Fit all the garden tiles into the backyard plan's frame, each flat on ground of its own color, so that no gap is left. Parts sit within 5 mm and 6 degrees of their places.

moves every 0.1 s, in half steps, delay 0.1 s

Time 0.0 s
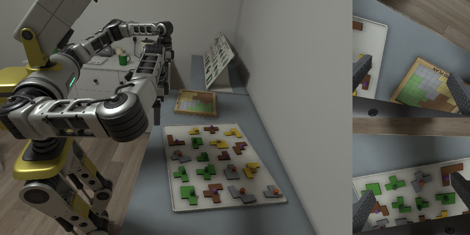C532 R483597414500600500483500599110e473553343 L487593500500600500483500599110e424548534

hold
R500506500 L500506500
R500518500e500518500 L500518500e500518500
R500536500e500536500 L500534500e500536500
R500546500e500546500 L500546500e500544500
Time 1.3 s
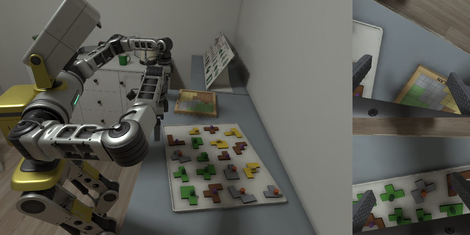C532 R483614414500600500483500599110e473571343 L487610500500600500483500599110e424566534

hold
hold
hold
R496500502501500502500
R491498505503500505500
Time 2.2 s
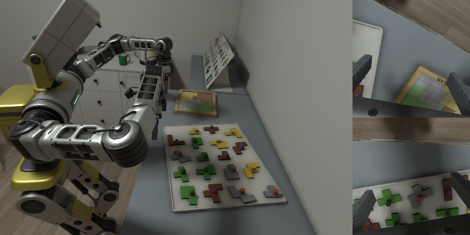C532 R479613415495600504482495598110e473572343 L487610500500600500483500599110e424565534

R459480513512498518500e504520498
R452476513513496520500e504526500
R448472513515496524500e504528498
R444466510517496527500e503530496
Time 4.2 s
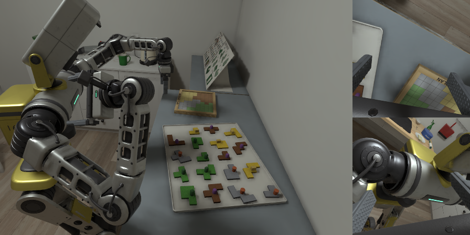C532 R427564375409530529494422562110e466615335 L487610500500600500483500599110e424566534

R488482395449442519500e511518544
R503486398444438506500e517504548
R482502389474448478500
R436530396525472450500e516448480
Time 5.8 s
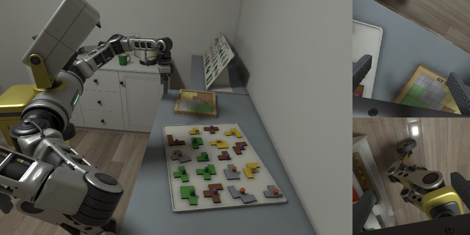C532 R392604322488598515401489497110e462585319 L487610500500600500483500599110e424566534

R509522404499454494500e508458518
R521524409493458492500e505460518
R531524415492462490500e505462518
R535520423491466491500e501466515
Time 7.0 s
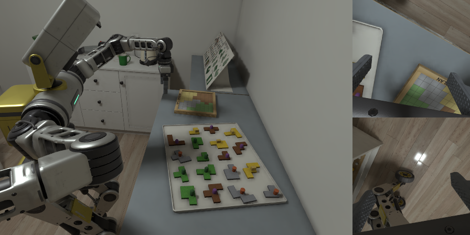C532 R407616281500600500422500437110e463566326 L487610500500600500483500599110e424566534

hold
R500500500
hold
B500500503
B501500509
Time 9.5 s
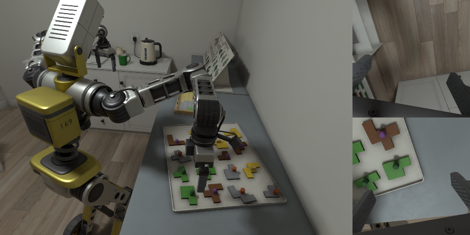C532 R519615362500600500502500400110e518566434 L397610561500600500413500548110e331566533

B509501568
B508501563
R501500497 B508500558
L502500499 B507500552
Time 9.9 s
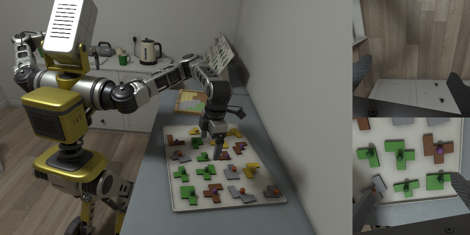C532 R533615396500600500525500403110e516566463 L368610562500600500404500527110e312566521

B506500546
R499500498 B506500539
B505500532
L503500501 B503500524
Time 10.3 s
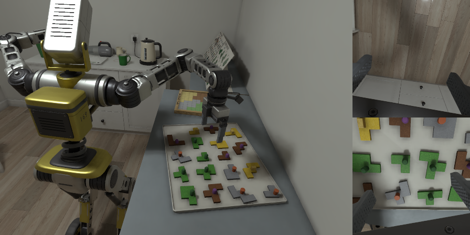C532 R537615417500600500538500407110e511566483 L351610560500600500401500514110e301566511

B502500516
R501500497 B501500508
R499500498500502500500 L501500502
hold
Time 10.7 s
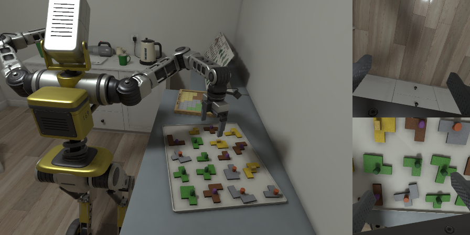C532 R538615424500600500541500409110e508566490 L346610558500600500400500509110e297566507

R500500500
hold
hold
R510504492502504499460
R522512481501508497460
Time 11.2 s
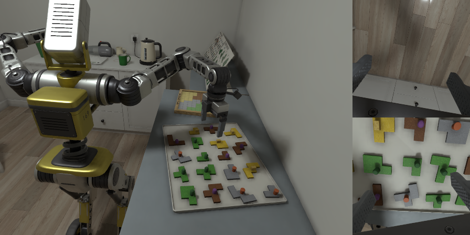C532 R538615423500600500540500408109e508566490 L347610558500600500400500510110e297566507

R541522466502512495460
R558528452504518491464
R572534440503524489500
R583540431502528487500
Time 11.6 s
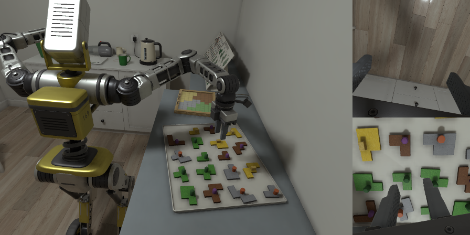C532 R546619417504600501532500405035e515567482 L346610558500600500400500509110e297566507

R586544428503528485500
R587544427502528483500
R587544427500528484500
R587542427500528484500
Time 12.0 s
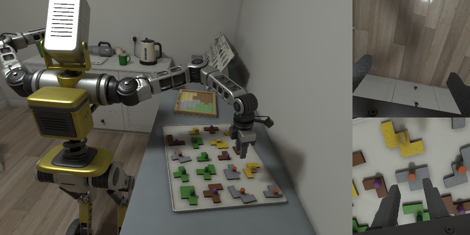C532 R567630399515599501509500400034e524571465 L347610558500600500400500509110e297566507

R587540427500528484500
R587538425499528485500
R579534432497526486500
R568528442498522488500
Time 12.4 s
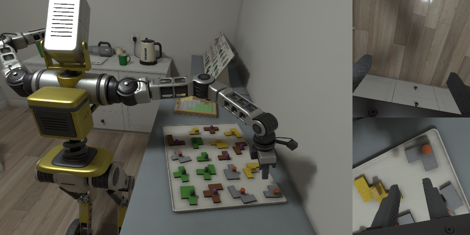C532 R586639383525597497488500401034e529580446 L347610558500600500400500509110e297566507

R549520460498516492500
R529514475499510494500
R515508490
R504504495
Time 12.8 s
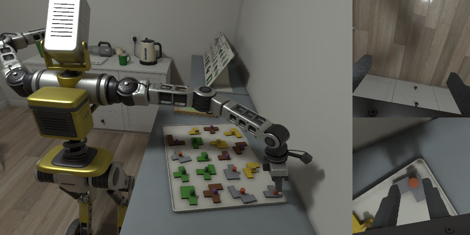C532 R595643376530595494478500403034e529588432 L347610558500600500400500509110e297566507

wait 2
R500500500
hold
R500502500
R503510501
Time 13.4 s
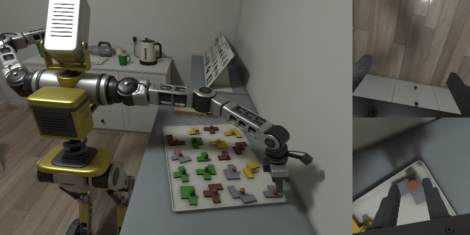C532 R595644376530595493478500403034e529588431 L347610558500600500400500509110e297566507

R504518500500502500500
R503526501
R501530502
R500524500
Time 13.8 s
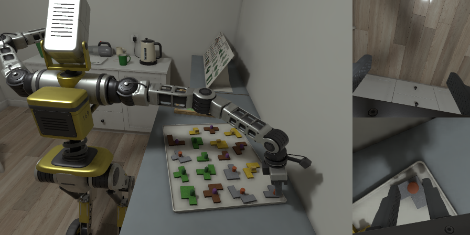C532 R596648376530595493477500403034e528589431 L347610558500600500400500509110e297566507

R500518500
hold
hold
hold
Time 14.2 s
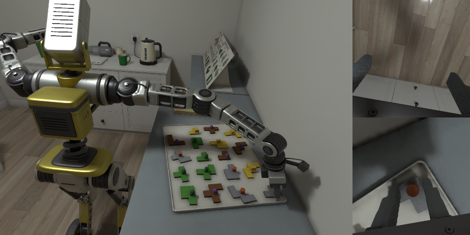C532 R596651376530595493477500403034e528589430 L347610558500600500400500509110e297566507

R499500498500500500466
hold
hold
hold
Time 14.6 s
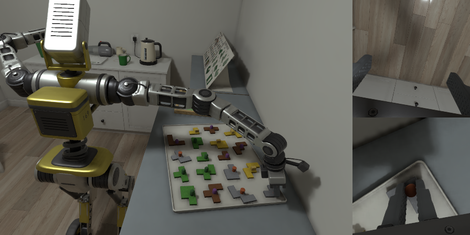C532 R596651376530595493477500403015e528589430 L347610558500600500400500509110e297566507

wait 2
R500486500
R501470502
R498452505
R496444509500502500500
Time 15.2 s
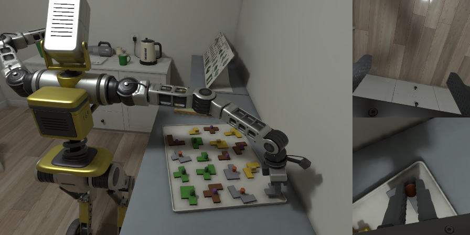C532 R595647376530595493477500403015e528589430 L347610558500600500400500509110e297566507

R487450526498508501500
R475464546500516500500
R460480572500526500500
R446494589500532500500
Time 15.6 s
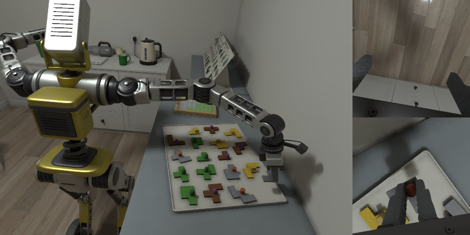C532 R591637383530595490468500405015e529582441 L347610558500600500400500509110e297566507

R440502602499534503500e470458628
R438502603499536503500
R438502603501536502500
R439502604501536502500
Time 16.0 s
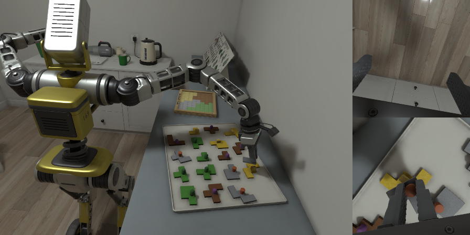C532 R580637402527595483447500415015e523572469 L347610558500600500400500509110e297566507

R439502604501538502500
R439502604500538500500
R439500604500536500500
R439500604501536502500
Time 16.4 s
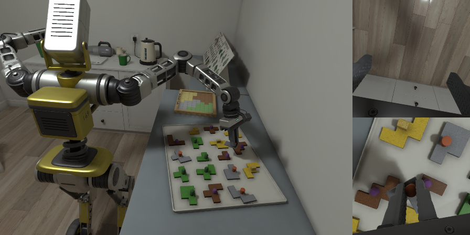C532 R565637428521595476424500435015e509571491 L347610558500600500400500509110e297566507

R439500604501538502500
R440502606501538502500
R440502606500538500500
R438500607500536500500
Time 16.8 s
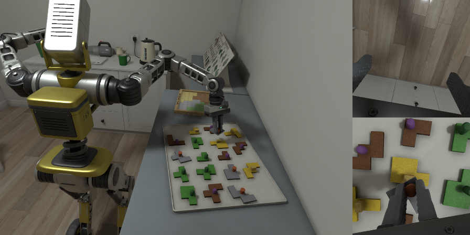C532 R551637451513595472409500459015e489575508 L347610558500600500400500509110e297566507

R438500607501536502500
R440500606501538502500
R440502606500538500500
R438502607502536499500
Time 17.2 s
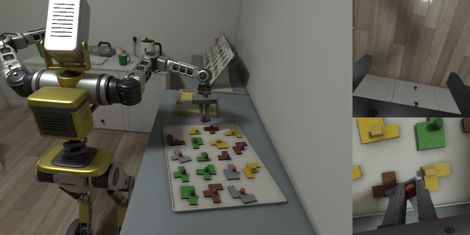C532 R537637474505595469401500486015e469580515 L347610558500600500400500509110e297566507

R438500607503536501500
R441500608503536501500
R441500608501536502500
R440500606500536500500
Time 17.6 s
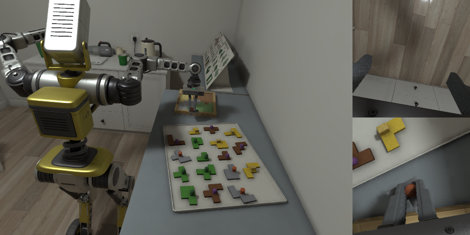C532 R523637497497595469401501513015e454583517 L347610558500600500400500509110e297566507

R444500597500534500500
R452502583503528501500e483492498
R468508559503520501500
R481512536502512499500
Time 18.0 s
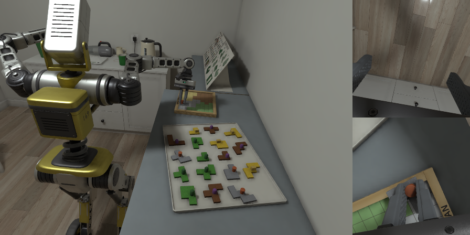C532 R512638517489595471406500535015e448583517 L346610558500600500400500509110e297566507

R493518516500506500500
R498524505
R502526499
R502524499
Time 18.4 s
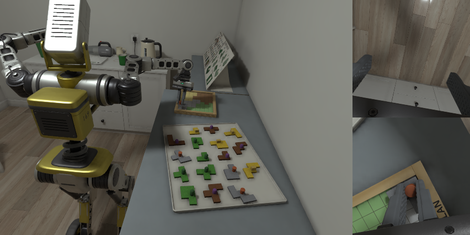C532 R510642520488595471408501539015e447585517 L347610558500600500400500509110e297566507

R502518499
R500512500
hold
hold
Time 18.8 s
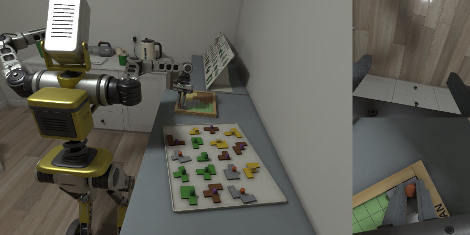C532 R510646520488595471408501539015e447587517 L347610558500600500400500509110e297566507

hold
R501500502
R502502504500502500500
R501506502
R500508500
R499510498
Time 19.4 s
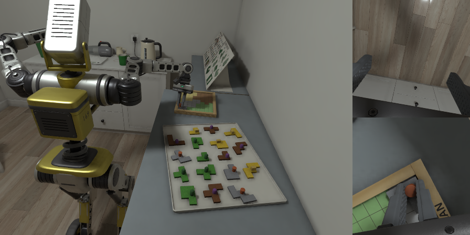C532 R510646520488595471408501540015e448588517 L347610558500600500400500509110e297566507

R499512498
hold
R500504500
hold
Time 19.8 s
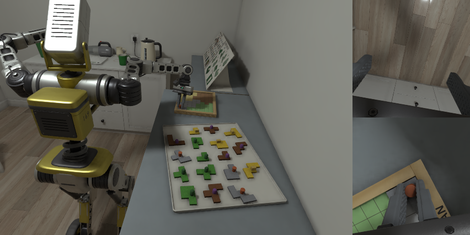C532 R510648520488595471408501540015e448589517 L346610558500600500400500509110e297566507

hold
R500502500500500500510
R500502500500500500508
hold
hold
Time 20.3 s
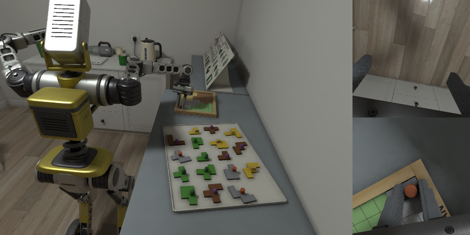C532 R510648520488595471408501540023e448589517 L347610558500600500400500509110e297566507

R500494500
R500486500
R499474498
R500466496502498499500
R507464484502494499500
